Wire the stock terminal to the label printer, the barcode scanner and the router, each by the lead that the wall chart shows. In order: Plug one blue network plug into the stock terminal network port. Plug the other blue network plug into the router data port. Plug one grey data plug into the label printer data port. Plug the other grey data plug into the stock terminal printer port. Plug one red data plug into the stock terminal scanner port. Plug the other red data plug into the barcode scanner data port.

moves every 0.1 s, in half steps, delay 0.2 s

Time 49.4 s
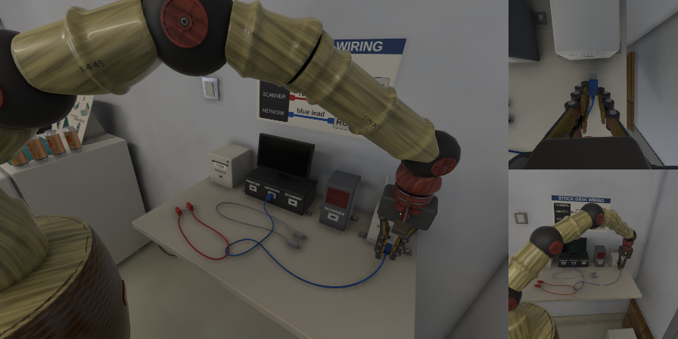C528 R584604353511598515584499445015e481491332

R497496503
hold
hold
R496496502500492500500
R494496500499484499500
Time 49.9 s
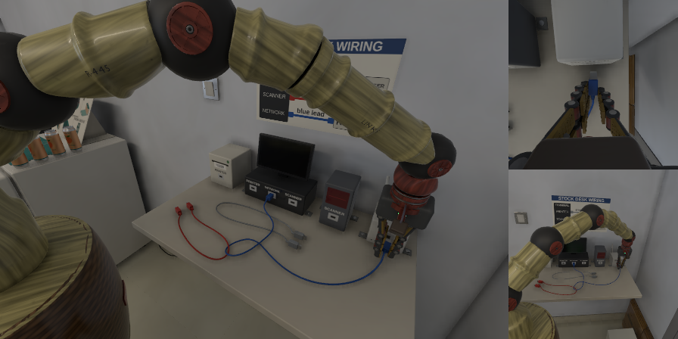C528 R584604355511598516584499445015e481491332

R494496500
R496496502500496500500
hold
hold
hold
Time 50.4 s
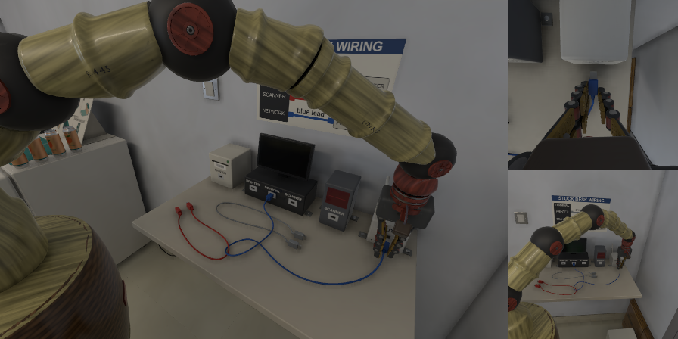C528 R584604355510598516588499452015e482492332

R500496506
R506494514
R511494521
R511496524
R509496520
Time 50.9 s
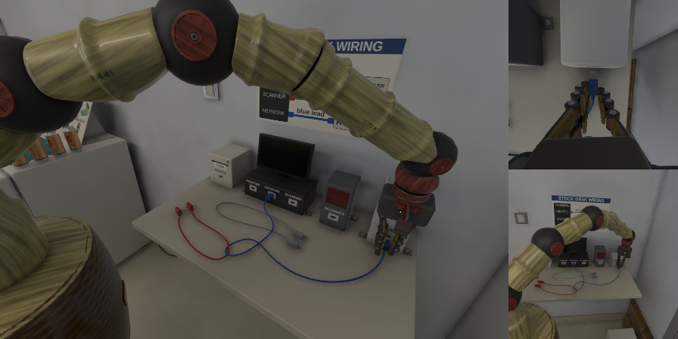C528 R586604357510598516588499452015e483494334

R508492518
hold
R502492513
R505492515
hold
